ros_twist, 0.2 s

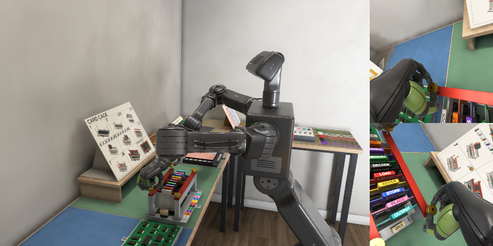R 446 -55 114, -2 1 -100, 82 57 -1, 11, tips 17 28 107, 18 63 109, 6 45 62, -10 43 56, -22 42 51. L 445 205 116, 1 0 -100, -82 -57 -1, 12, tips 17 -26 108, 18 -60 109, 7 -45 63, -10 -43 56, -22 -42 51. Base. Camera -8 1269 702, 27 -93 -26, -96 -29 2

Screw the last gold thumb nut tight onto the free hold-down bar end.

right_twist: {linear: {x: -0.001, y: -0.002, z: -0.008}, angular: {x: 0.00, y: 0.00, z: 0.00}}
right_gripper: {position: 0.000}
right_thumb: {thumb_x: 0.000, thumb_y: 0.000, thumb_z: 0.000}
right_index: {index_x: 0.000, index_y: 0.000, index_z: 0.000}
right_middle: {middle_x: 0.000, middle_y: 0.000, middle_z: 0.000}
right_ring: {ring_x: 0.000, ring_y: 0.000, ring_z: 0.000}
right_little: {little_x: 0.000, little_y: 0.000, little_z: 0.000}
left_twist: {linear: {x: 0.001, y: 0.000, z: -0.002}, angular: {x: 0.00, y: 0.00, z: 0.00}}
left_gripper: {position: 0.000}
left_thumb: {thumb_x: 0.000, thumb_y: 0.000, thumb_z: 0.000}
left_index: {index_x: 0.000, index_y: 0.000, index_z: 0.000}
left_middle: {middle_x: 0.000, middle_y: 0.000, middle_z: 0.000}
left_ring: {ring_x: 0.000, ring_y: 0.000, ring_z: 0.000}
left_little: {little_x: 0.000, little_y: 0.000, little_z: 0.000}
cmd_vel: {linear: {x: 0.000, y: 0.000}, angular: {z: 0.00}}
